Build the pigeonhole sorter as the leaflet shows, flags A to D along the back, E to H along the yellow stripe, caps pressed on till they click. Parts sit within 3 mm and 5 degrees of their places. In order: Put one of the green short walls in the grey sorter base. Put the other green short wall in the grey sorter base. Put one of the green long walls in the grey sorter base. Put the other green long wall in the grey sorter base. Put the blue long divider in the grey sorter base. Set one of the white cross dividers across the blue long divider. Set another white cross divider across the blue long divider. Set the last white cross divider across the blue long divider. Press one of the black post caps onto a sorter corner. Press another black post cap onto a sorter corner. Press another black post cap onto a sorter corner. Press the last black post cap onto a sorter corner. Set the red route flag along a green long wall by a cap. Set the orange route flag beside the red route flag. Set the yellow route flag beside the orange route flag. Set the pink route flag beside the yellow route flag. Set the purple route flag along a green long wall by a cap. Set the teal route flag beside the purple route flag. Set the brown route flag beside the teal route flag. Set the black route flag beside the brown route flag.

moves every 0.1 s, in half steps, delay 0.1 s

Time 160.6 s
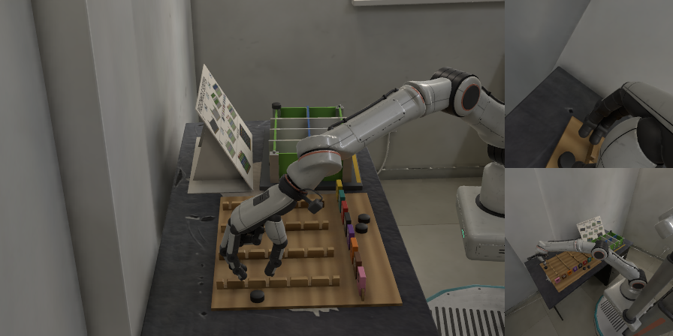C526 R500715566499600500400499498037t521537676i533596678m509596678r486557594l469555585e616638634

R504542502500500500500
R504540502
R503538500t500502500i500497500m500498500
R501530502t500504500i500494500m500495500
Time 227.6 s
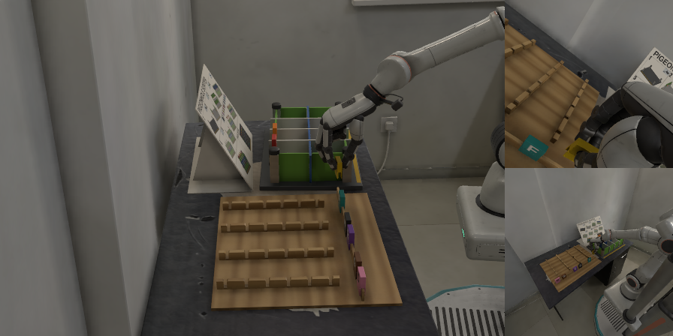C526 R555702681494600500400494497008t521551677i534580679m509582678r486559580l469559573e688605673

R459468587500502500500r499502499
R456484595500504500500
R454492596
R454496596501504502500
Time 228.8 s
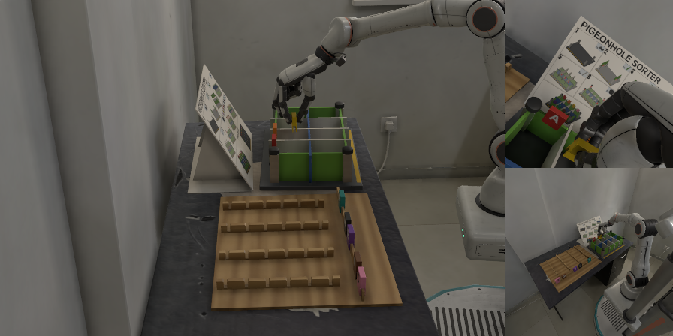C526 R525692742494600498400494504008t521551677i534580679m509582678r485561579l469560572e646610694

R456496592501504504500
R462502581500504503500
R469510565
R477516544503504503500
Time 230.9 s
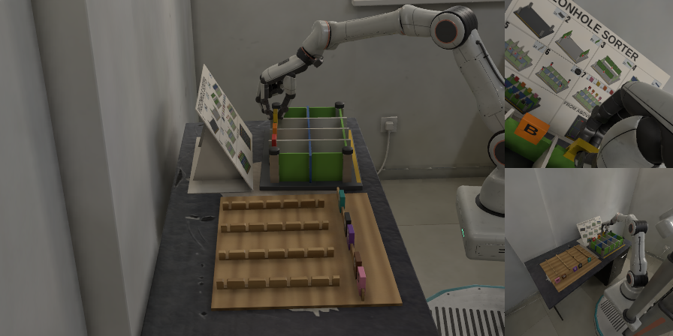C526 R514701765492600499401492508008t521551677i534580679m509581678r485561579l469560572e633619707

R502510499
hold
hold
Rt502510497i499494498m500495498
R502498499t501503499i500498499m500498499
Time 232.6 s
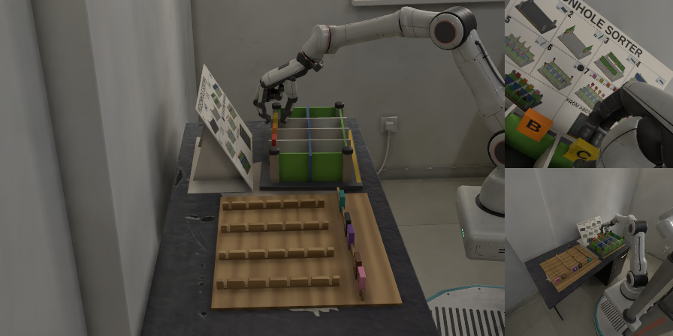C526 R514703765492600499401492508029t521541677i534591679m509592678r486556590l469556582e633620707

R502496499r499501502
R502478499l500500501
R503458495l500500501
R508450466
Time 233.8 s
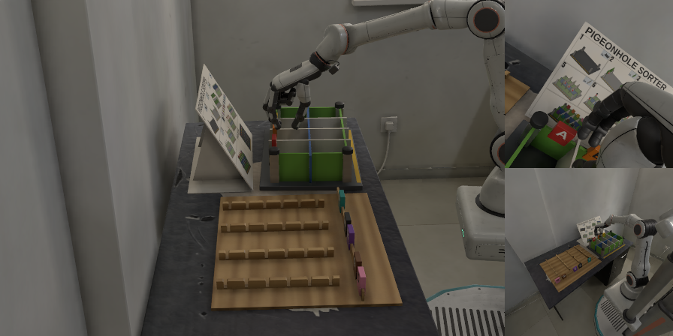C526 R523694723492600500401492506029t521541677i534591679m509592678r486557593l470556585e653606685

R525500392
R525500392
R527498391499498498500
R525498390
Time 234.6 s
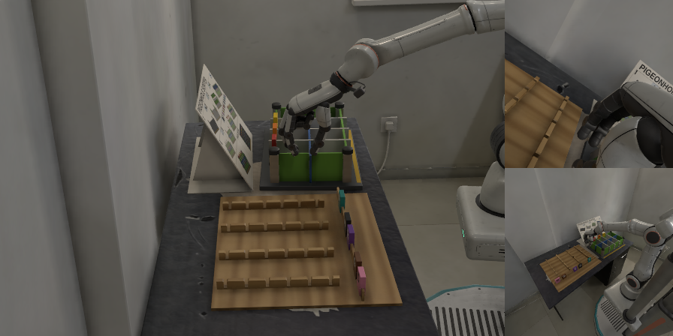C526 R533694679492600501400492503029t521541677i534591679m509592678r486557593l470556585e669604676

R525498390497498500500
R525500390
R525500392499498498500
R525500392
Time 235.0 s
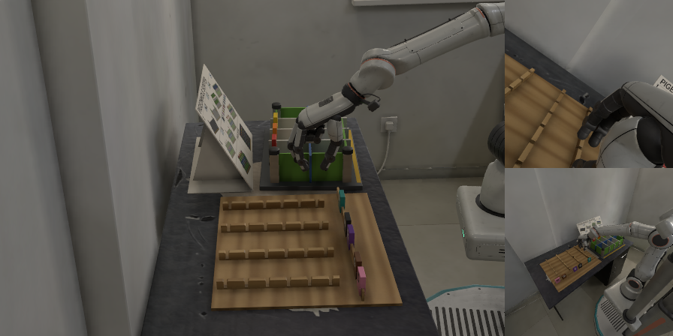C526 R539694656492600501400492503029t521541677i534591679m509592678r486557593l470556585e674603676

R525500390499496498500
R525500390
R524500391
R525500392496498498500
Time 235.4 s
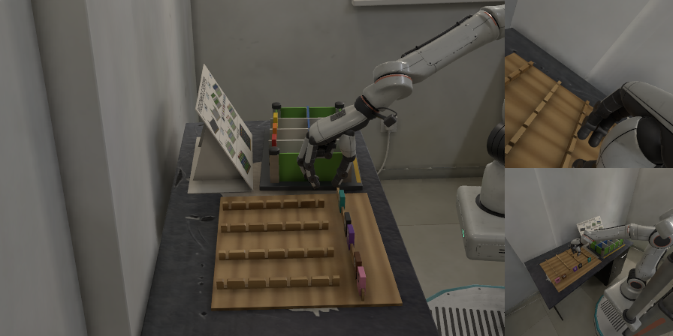C526 R545694629492600501400492501029t521541677i534591679m509592678r486557593l470556585e672603675

R527502391
R527502391499496498500
R524500394
R524500394
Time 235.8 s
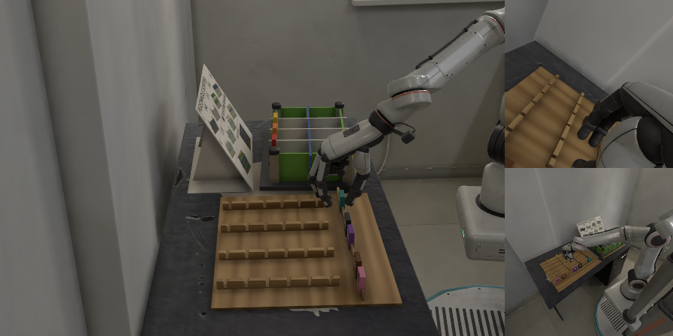C526 R550695608492600501400492500029t521541677i534591679m509592678r486557593l470556585e668604672

R525502392497498497500
R525504392
R525506395
R523520408497496500500
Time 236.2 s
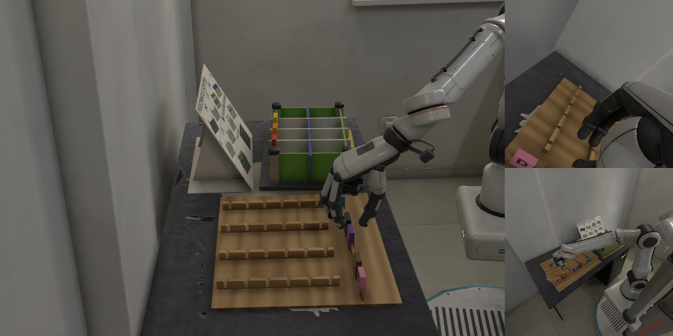C526 R555695585493600501400493499029t521541677i534591679m509592678r486557593l470556585e661605664

R519534425
R510538457
R505532482
R503518497
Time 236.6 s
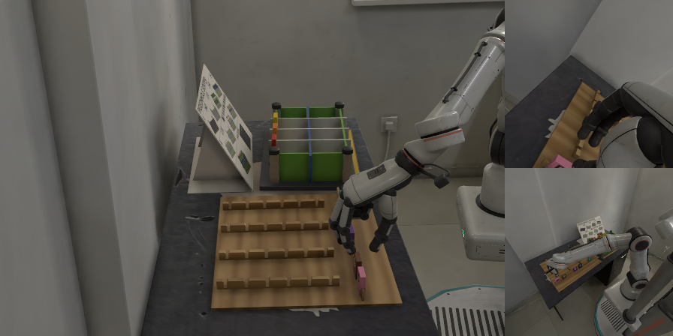C526 R558703571494600501400494498029t521541677i534591679m509592678r486557593l470556585e655608654

R501504502
R500496503500500500500
R500498503
hold
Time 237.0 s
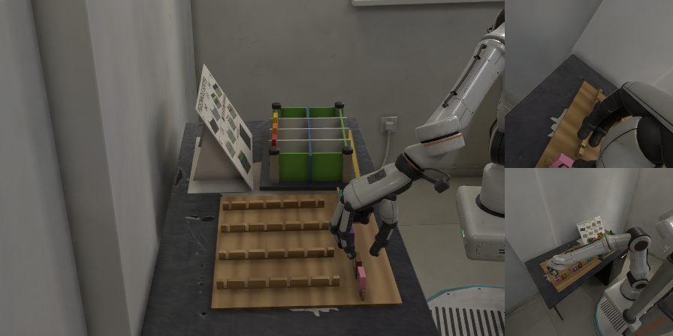C526 R558704570494600501400494498029t521541677i534591679m509592678r486557593l470556585e655608653

hold
hold
R500498503
R500498506
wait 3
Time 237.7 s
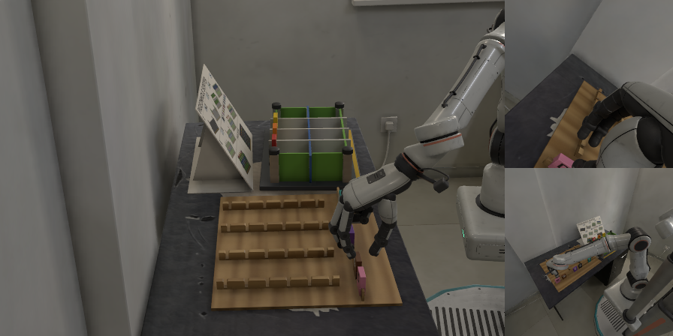C526 R558704571494600500400494498029t521541677i534591679m509592678r486557593l470556585e655608654

R501512502
R501528502
R501544502
R501550502
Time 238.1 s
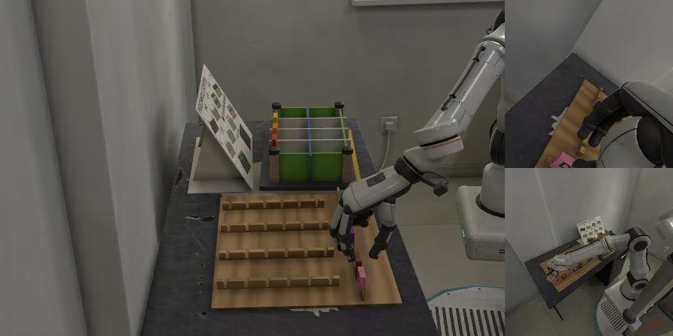C526 R558707571494600501400494498029t521541677i534591679m509592678r486557593l470556585e655608653

R501552502
R501546502t500504500i500495500m500497500
R503536503t500507500i500493500m500495500
R501522502i499493500m500495500
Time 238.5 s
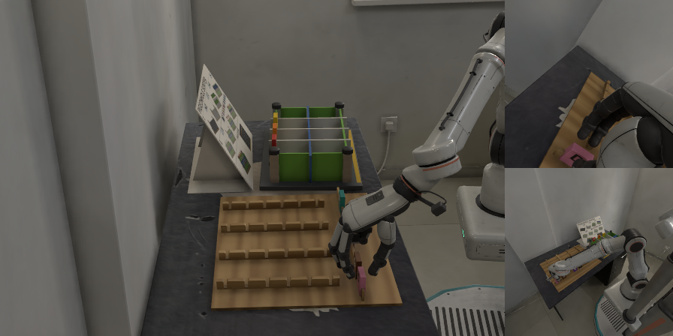C526 R558718571494600501400494498028t521542677i534590679m509591678r486557593l470556585e652610649

R501510502t500506500i499493500m500495500
Rt500506500i500493500m500495500
Rt500506500i500493500m500495500
R501496502t500501499i500498499m500495500
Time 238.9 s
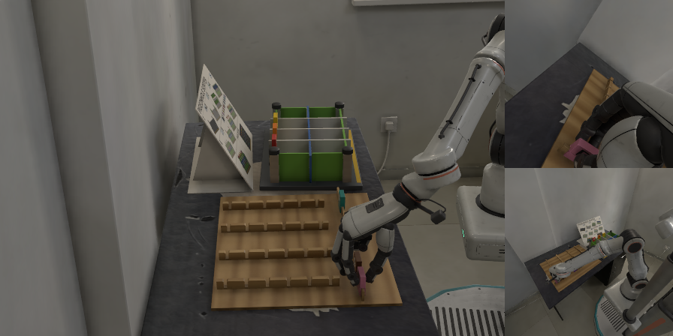C526 R558721571494600501400494498012t521550677i534581679m509584678r486557593l470556585e651611648

R501486502m500495500
R501472502t501508498i499494498m500499499l501500499
R501456502t501514497i499491498m500498498r500501497l501500497
R501452502t501518495i498490497m500496497r500500496l501500496
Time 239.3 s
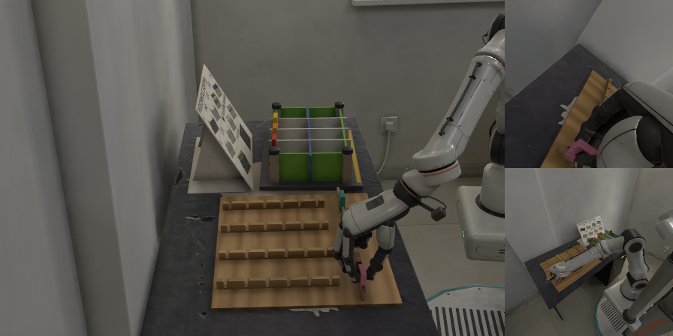C526 R558717571493600500400493498009t521550677i534579679m509581678r486557593l470556584e653610650

R501456502m499494497r500500496
R501468502t503516495i498491497m499493497r500500496l501501496
R501482502r500501496
Rr500501496l501501497
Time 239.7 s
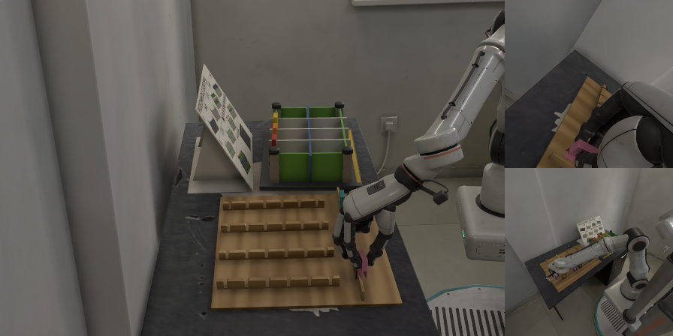C526 R558710571494600500400494498008t520551677i534578679m509582678r486557588l470556580e654609652

Rr500501496l500501497
hold
R500496503r500501496l500501497
R499480508
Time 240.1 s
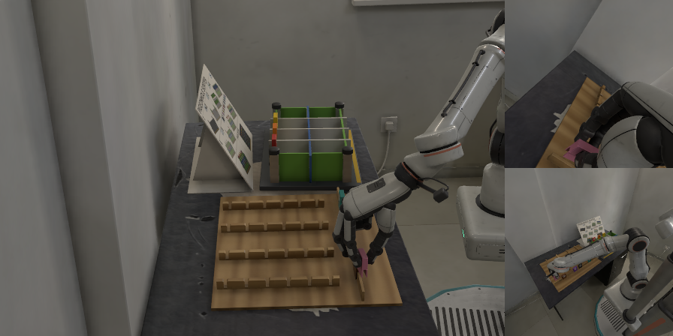C526 R558709571494600501400494498008t520551677i535579679m509582678r486558584l470558576e654609652

R499462517r499502498l500501497
R494454545
R491458575r499502499
R488470596500502500500
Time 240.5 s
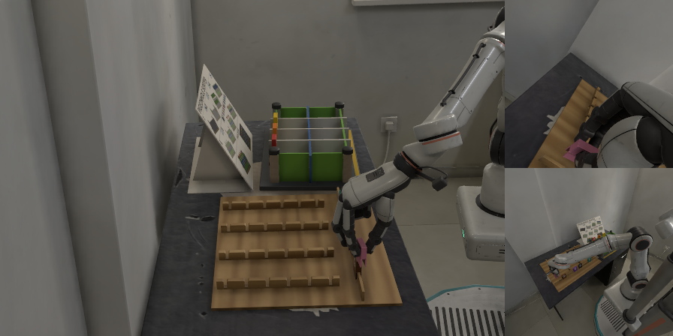C526 R558703575493600501400493498008t520551677i535579679m509582678r486559581l469559573e657607656

R486482605
R485492610
R485494610500502500500
R486494608500504500500
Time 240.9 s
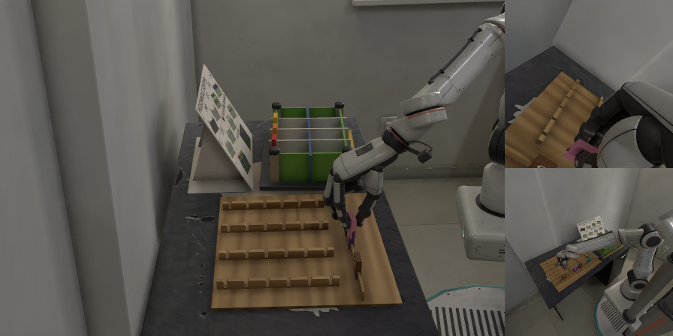C526 R554699597494600500400494499008t520551677i535579679m509582678r485560580l469559572e664604668

R486494608
R486494608503502500500
R486492608
R485492610501504502500
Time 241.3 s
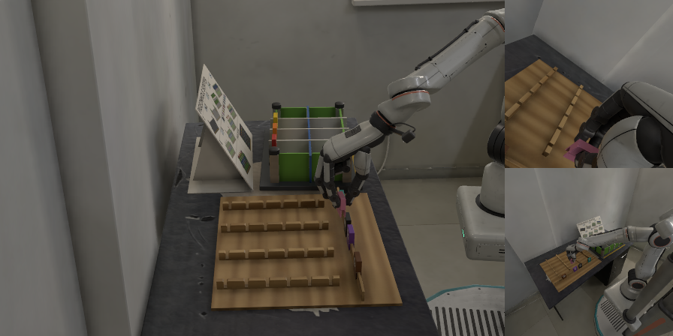C526 R551698620494600500400494500008t520551677i535579679m509582678r485560580l469559572e672603675

R485494610
R486494611
R486494608503502500500
R485494610503504500500
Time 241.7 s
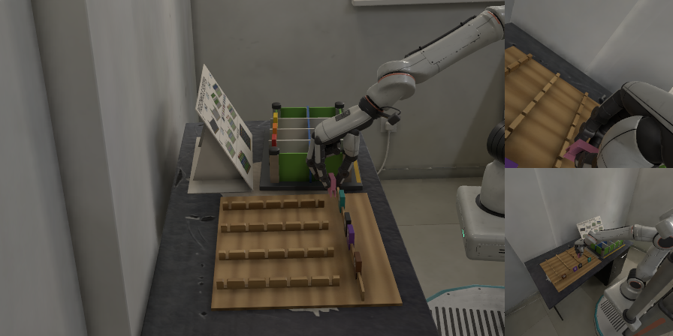C526 R547697644494600499400494501008t520551677i535579679m509582678r485560580l469559572e679604677

R485494610
R486492611
R486494611503504500500t504515496r500501499
R486494611
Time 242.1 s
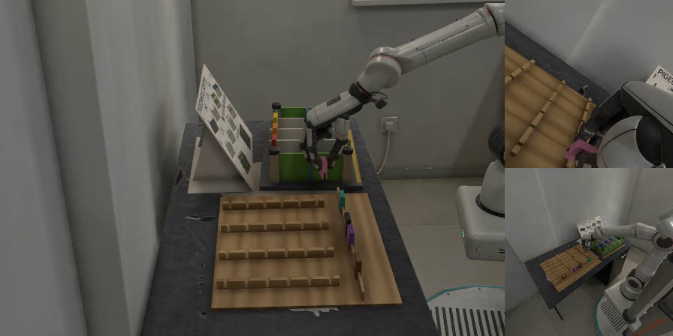C526 R543696670494600499400494503008t520551677i535579679m509582678r485560580l469559572e679604676

R486496608
R486494611503502500500
R486496608
R486494608501504502500
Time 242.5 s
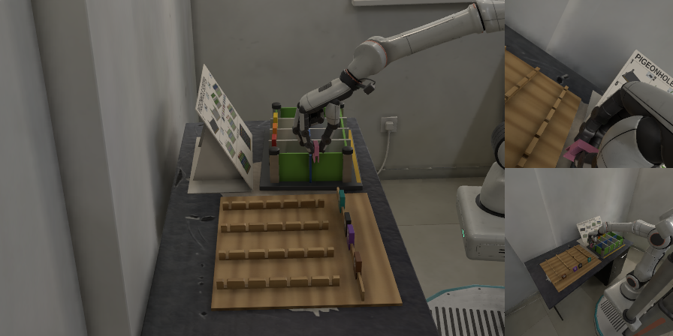C526 R540695691494600499400494504008t521551677i535579679m509581678r486561580l469559572e674603675

R486496608
R486494608503502500500
R486496608
R485494610503504500500
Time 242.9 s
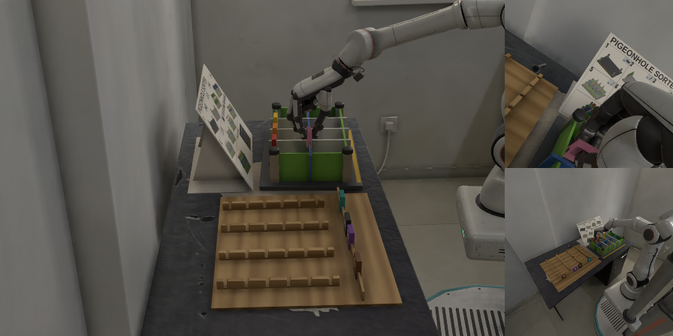C526 R537694714494600499400494506008t521551677i535579679m509581678r486561580l469559572e665604679

R485496607
R485494607
R482494607501502502500
R478494605501504502500
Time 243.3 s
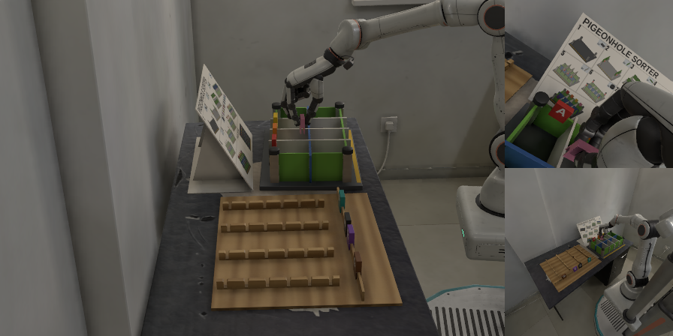C526 R533693737494600500400494507008t521551677i535579679m509581678r486561580l469559572e655606687

R475496605
R472494602
R467494601501502502500
R460494599501504502500
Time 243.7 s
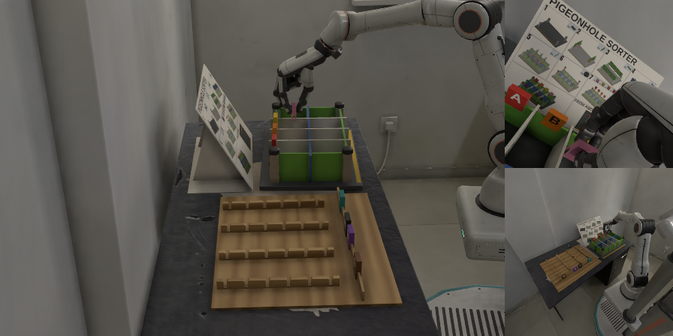C526 R527692760494600499401494508008t521551677i535579679m509581678r486561580l469559572e644612700

R456498592
R458502582
R464510569
R476516545503502503500
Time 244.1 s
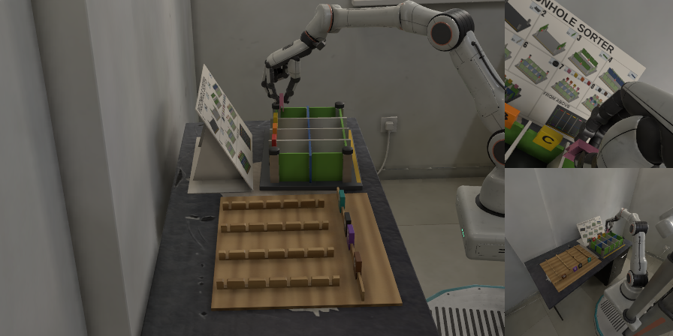C526 R516692783495600499401495510008t521551677i535579679m509581678r486561580l469559572e629627717

R486520523
R494510505
hold
hold
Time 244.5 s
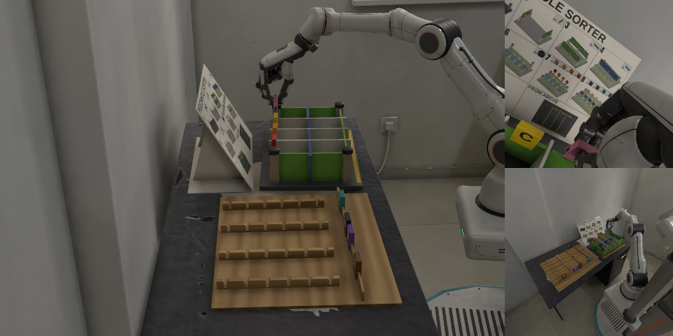C526 R514696788494600499401494510008t521551677i535579679m509581678r486561580l469559572e627630720

hold
hold
R502498499
R503498497
R502498496
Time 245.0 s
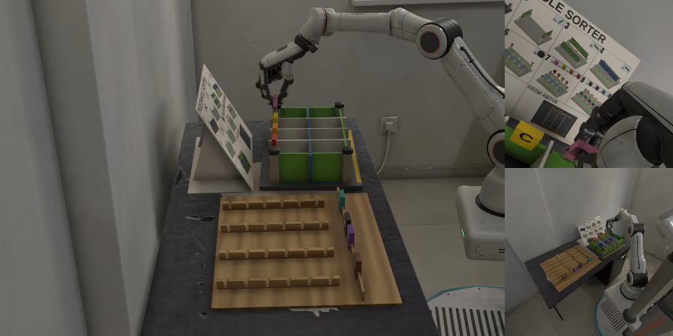C526 R514696787494600500401494511008t521551677i535579679m509581678r486561580l469559572e627630719

R502498496
hold
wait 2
R503506497503500497500
R505514496505500496500
